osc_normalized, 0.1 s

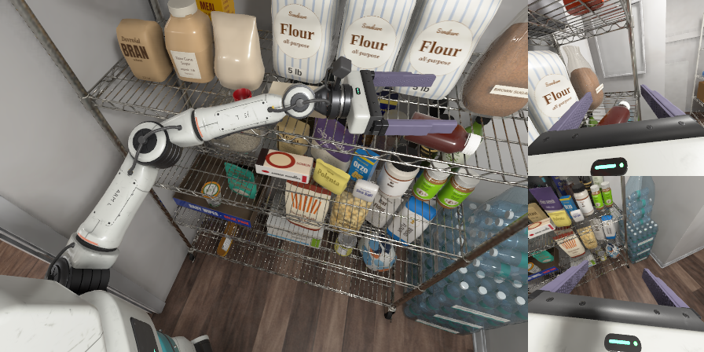R 437 -284 1090, 66 36 -66, 26 -93 -24, 128. L 799 137 1408, 86 -51 -3, -51 -86 -2, 115. Camera 330 -94 1782, 24 53 -81, 88 -47 -5

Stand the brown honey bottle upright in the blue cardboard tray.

[0.000, 0.000, 0.000, 0.000, 0.000, 0.000, -1.00, 0.005, 0.073, -0.085, 0.031, 0.075, 0.020, -0.80]
